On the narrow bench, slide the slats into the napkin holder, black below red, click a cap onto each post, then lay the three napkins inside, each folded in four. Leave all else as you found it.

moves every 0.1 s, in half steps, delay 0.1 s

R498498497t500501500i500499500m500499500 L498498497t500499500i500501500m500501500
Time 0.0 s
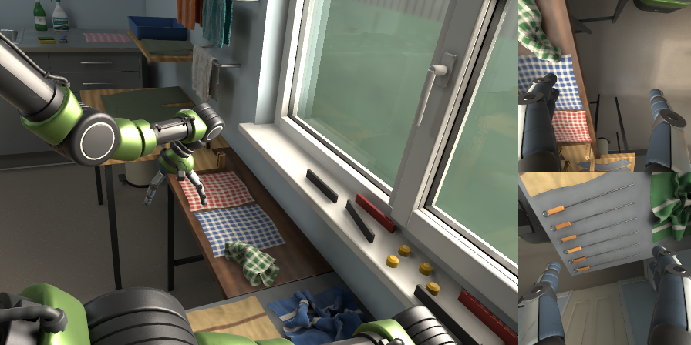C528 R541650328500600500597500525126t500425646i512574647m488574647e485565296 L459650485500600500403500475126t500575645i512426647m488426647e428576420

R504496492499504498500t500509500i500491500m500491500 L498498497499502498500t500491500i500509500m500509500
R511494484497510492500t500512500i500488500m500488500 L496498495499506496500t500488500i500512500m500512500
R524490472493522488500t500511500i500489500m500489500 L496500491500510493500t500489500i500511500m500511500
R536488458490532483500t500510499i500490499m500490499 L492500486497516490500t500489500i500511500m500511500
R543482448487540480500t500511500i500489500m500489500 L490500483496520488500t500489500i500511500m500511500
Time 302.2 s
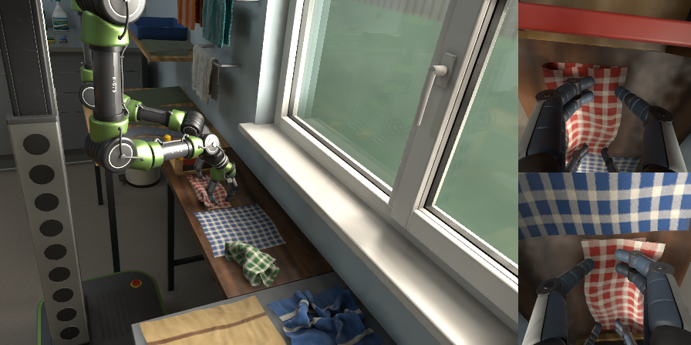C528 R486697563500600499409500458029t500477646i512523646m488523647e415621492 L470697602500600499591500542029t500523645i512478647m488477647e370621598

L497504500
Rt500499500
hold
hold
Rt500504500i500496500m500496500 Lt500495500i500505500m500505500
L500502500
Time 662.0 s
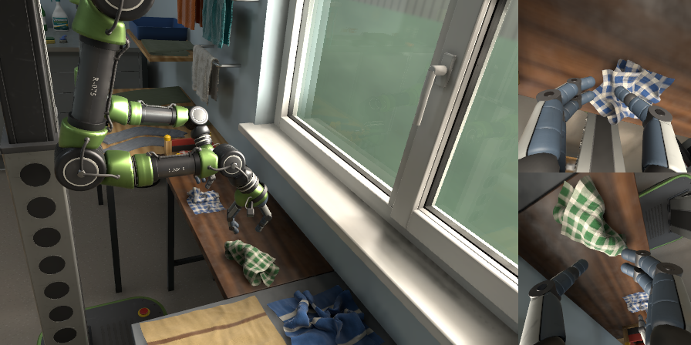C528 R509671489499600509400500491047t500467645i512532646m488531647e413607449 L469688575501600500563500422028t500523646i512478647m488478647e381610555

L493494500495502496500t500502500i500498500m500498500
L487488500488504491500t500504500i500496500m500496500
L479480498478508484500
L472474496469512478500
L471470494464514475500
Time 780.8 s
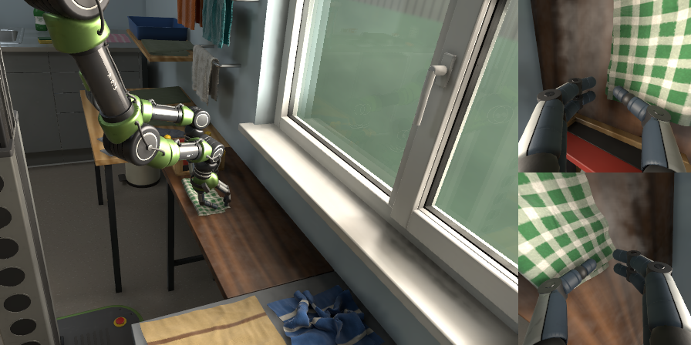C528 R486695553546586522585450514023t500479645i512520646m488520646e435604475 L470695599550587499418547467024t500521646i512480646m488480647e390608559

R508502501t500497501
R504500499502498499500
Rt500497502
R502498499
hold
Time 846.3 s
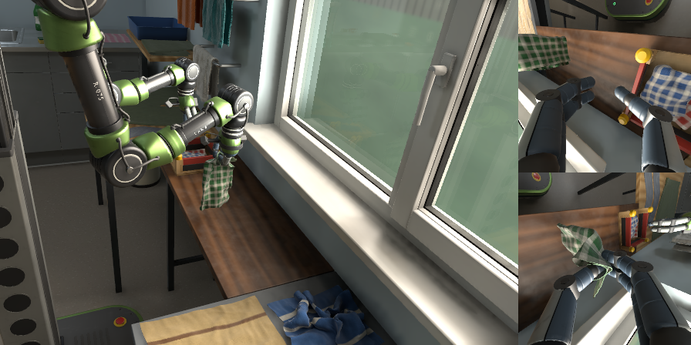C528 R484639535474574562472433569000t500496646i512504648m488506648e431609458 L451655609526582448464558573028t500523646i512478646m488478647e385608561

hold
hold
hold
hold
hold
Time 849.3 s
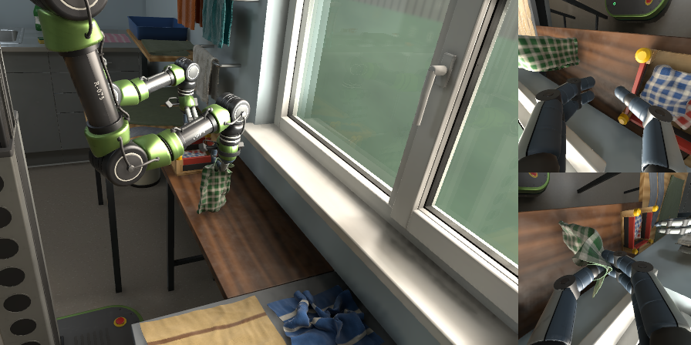C528 R482648541474575562471433569000t500496646i512504648m488506648e431609459 L451655609526582448464558573028t500523646i512478646m488478647e385608561

R484518532
R482518533496500498500
R483520530
R483522530
R484524529497500500500
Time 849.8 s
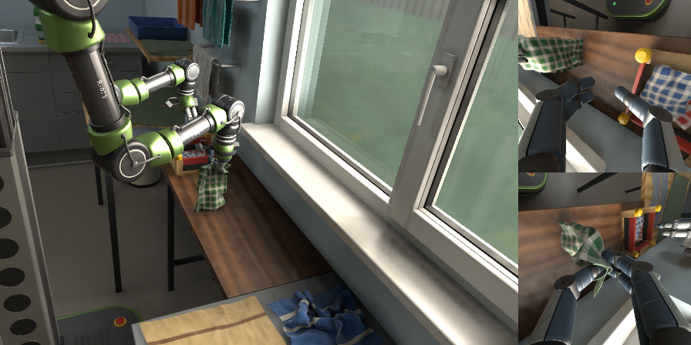C528 R479652548475576560471435570000t500496646i512504648m488506648e431608461 L451655609526582448464558573028t500523646i512478646m488478647e385608561

R484524529496500498500 L499498496
R484524529
R486524528496500498500
R486524528
R485526526496500498500 L499498498
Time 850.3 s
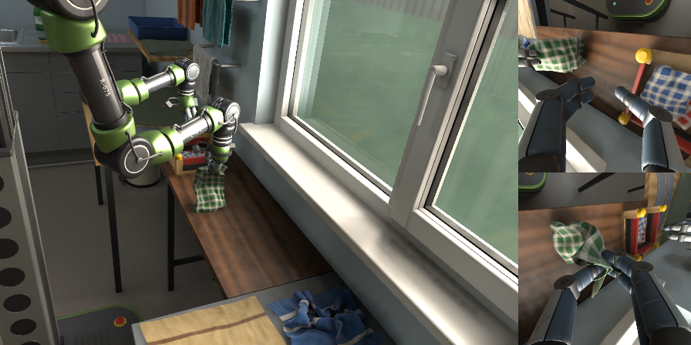C528 R476657554476577558470437572000t500496646i512504648m488506648e432607465 L451655609526582448464558573028t500523646i512478646m488478647e385608561

R485526526
R485526526496500498500
R486528525
R486528525496500498500
R486528525
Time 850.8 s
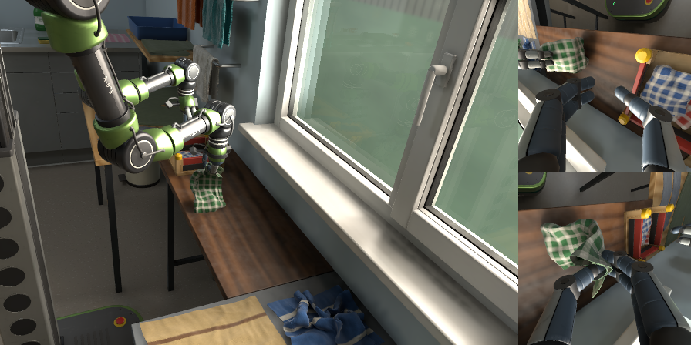C528 R473663560476579556470439573000t500496646i512504648m488506648e433606469 L451655609526582448464558573028t500523646i512478646m488478647e385608561

R486528525496500498500
R488530524
R488530524496500498500
R488528521
R487526520498498497500
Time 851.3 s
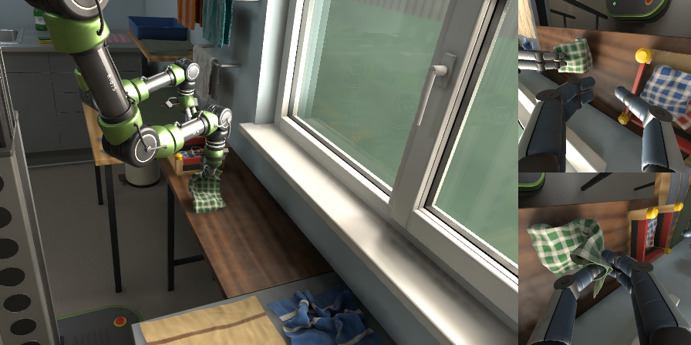C528 R471669565477581554469441575000t500496646i512504648m488506648e434605473 L451655609526582448464558573028t500523646i512478646m488478647e385608561

R491520514
R494514512499500498500
R495508506
hold
hold
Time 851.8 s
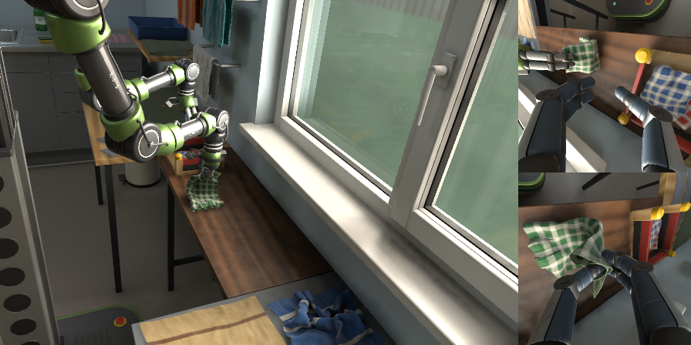C528 R470673568478582553469442575000t500496646i512504648m488506648e435604477 L451655609526582448464558573028t500523646i512478646m488478647e385608561

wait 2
R501504494
R501508492503500500500
R502516486507500502500
R504520482511500504500
R503524478511500504500
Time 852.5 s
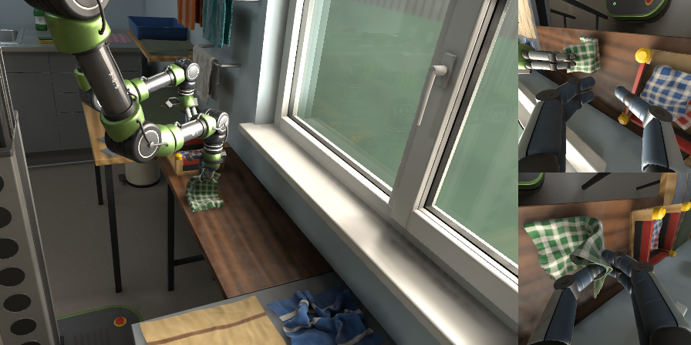C528 R470674568478581554469441575000t500496646i512504648m488506648e435604476 L451655609526582448464558573028t500523646i512478646m488478647e385608561

R505526476512500503500
R505526476512500503500
R506526478514500505500
R506526478512500506500
R506524478512500506500
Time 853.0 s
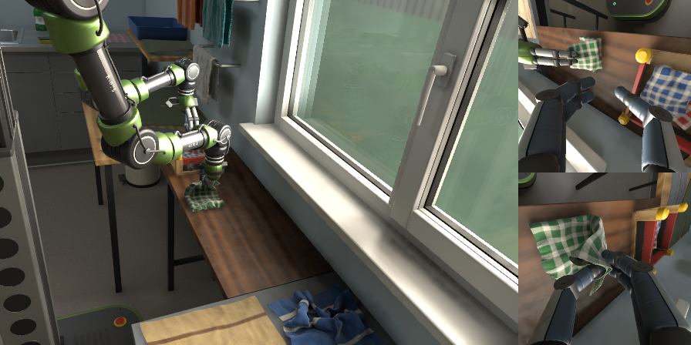C528 R471679564475576561471434570000t500496646i512504648m488506648e434605471 L451655609526582448464558573028t500523646i512478646m488478647e385608561

R506524478512500503500
R506524475512500503500
R505526476512500503500
R506526478511500504500
R504526479511500504500
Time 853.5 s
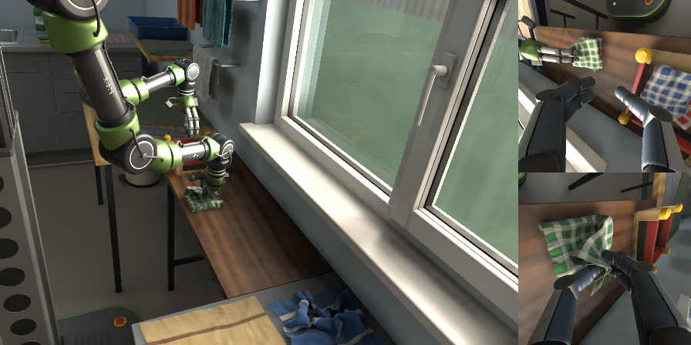C528 R472684560472569567473428564000t500496646i512504648m488506648e434607468 L451655609526582448464558573028t500523646i512478646m488478647e385608561

R506526481511500504500
R503526480511500504500
R504524482512500503500
R502520486510500503500
R502514489507500502500
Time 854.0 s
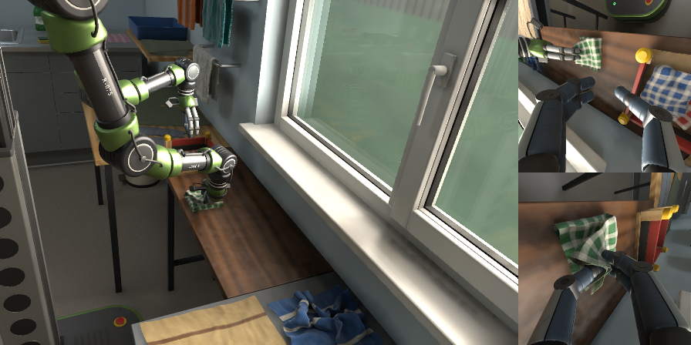C528 R473689557470563571476423558000t500496646i512504648m488506648e434607466 L451655609526582448464558573028t500523646i512478646m488478647e385608561

R500508493504500502500
hold
hold
hold
Rt500532478i500474484
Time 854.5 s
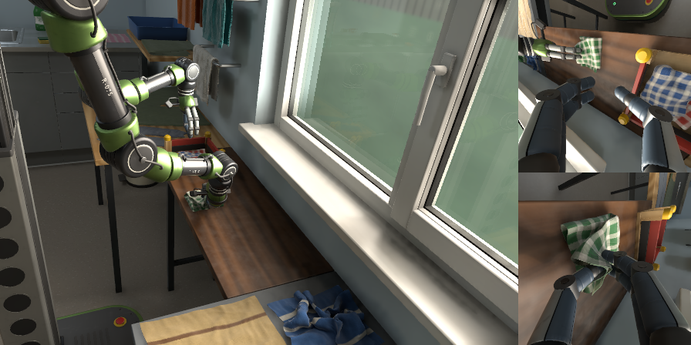C528 R474691556470561573477420556000t500496646i512504648m488506648e435607465 L451655609526582448464558573028t500523646i512478646m488478647e385608561

Rt500522485i500483489m500481489
Rt500501496i500501496m500500496
R499498498t500485500i500514499m500513499
Rt500482501i500516500m500515500
Rt500482502i500516501m500515501
Rt500493500i500507500m500507500
Rt500499500i500502500m500502500
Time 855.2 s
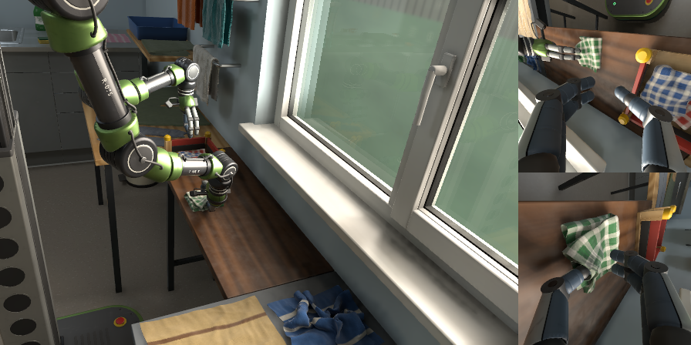C528 R474691556469561573477420556022t500480646i512518646m488519646e435607465 L451655609526582448464558573028t500523646i512478646m488478647e385608561

Rm500499500
R499498498
R499496498
R497494500
R497494500
R497494500
